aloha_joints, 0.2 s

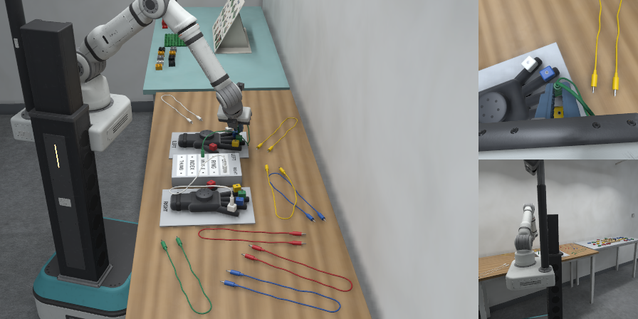R joints 98 45 99 46 51 -133, 107 -551 85, 57 0 -82, 0 -100 0, 11. Torso joints 503. Base. Camera -1698 -1009 1051, 84 21 -51, 25 -97 1
[1.715, 0.789, 1.732, 0.805, 0.898, -2.322, 0.10, 0.503, 0.000, 0.000, 0.000]

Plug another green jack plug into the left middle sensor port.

[1.715, 0.801, 1.732, 0.813, 0.890, -2.334, 0.00, 0.503, 0.000, 0.000, 0.000]
